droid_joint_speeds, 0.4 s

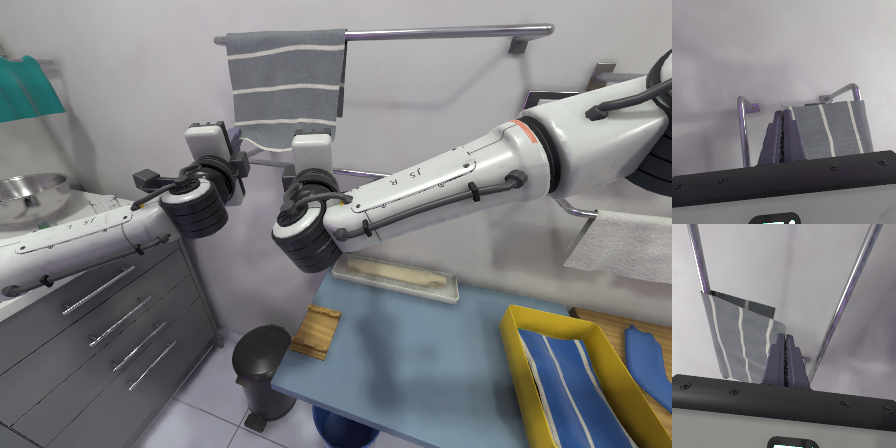R joints 119 3 -117 100 18 -87 25, 633 27 458, 99 0 12, 12 -4 -99, 2. L joints 83 42 -79 107 -8 -70 -3, 695 207 455, 99 12 12, -13 4 99, 2. Torso joints 384. Base. Head 0 32. Camera 160 0 575, 85 0 -53, 0 -100 0

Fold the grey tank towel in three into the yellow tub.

[0.05, 0.07, 0.40, 0.21, 0.57, -0.08, -0.16, 0.99, 0.20, 0.23, 0.10, 0.40, 0.78, -0.29, -0.49, 1.00, 0.000, 0.000, 0.000, 0.000, 0.00, 0.00]
